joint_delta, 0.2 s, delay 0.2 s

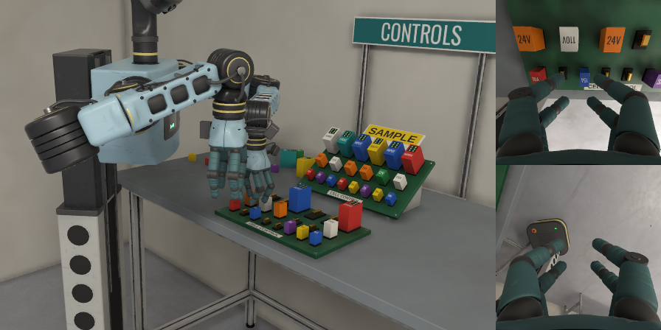R joints 101 102 -76 132 105 -109 128, 297 -386 222, 0 0 -100, -10 -99 0, 36, tips 18 -26 131, 19 26 131, -19 26 131, -19 -26 131. L joints 83 14 -91 111 -96 91 54, 329 -27 75, -2 3 -100, 73 -69 -3, 37, tips 19 27 131, 19 -26 131, -19 -21 130, -19 21 129. Torso joints 707. Base. Camera 379 -1309 541, -5 96 -28, 100 6 2

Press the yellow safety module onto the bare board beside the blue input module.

R500501500500499500499499i500500500m500500500r500500500 L522764531645533515367507t500504500i500496500m500491501r500510501 B500500500
